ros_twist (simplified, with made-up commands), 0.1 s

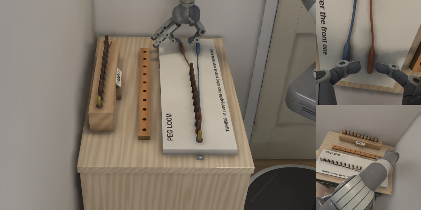R 671 63 866, 0 0 -100, 66 76 0, 29, tips 0 -28 158, 30 125 157, 0 25 160, -30 124 157. Base. Camera -327 1425 1862, 50 -60 -62, -76 -65 2

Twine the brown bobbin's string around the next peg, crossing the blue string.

twist: {linear: {x: 0.002, y: 0.006, z: -0.010}, angular: {x: 0.00, y: 0.00, z: 0.00}}
gripper: {position: 0.028}
thumb: {thumb_x: 0.000, thumb_y: 0.020, thumb_z: -0.002}
index: {index_x: 0.000, index_y: 0.000, index_z: 0.000}
middle: {middle_x: 0.000, middle_y: -0.018, middle_z: 0.000}
ring: {ring_x: 0.000, ring_y: 0.000, ring_z: 0.000}
cmd_vel: {linear: {x: 0.000, y: 0.000}, angular: {z: 0.00}}
